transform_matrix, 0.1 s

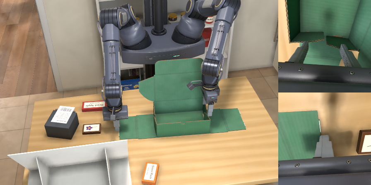R 571 -303 14, 0 -1 -100, -6 -100 1, 0. L 589 116 89, -1 0 -100, -100 1 1, 72. Base. Camera 1828 -299 1218, -78 7 -62, 13 99 -5
right matrix: 0.998 -0.065 0.000 0.571 -0.065 -0.998 -0.007 -0.303 0.001 0.007 -1.000 0.014; gripper: 0.000
left matrix: -0.011 -1.000 -0.010 0.589 -1.000 0.011 -0.004 0.116 0.004 0.010 -1.000 0.089; gripper: 0.072
base: 0.000 0.000 0.000

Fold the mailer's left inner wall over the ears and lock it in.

right matrix: 0.998 -0.065 0.006 0.572 -0.065 -0.997 0.029 -0.298 0.005 -0.029 -1.000 0.021
left matrix: -0.012 -0.999 -0.034 0.588 -1.000 0.012 0.000 0.116 0.000 0.034 -0.999 0.076; gripper: 0.073
base: 0.000 0.000 -0.001
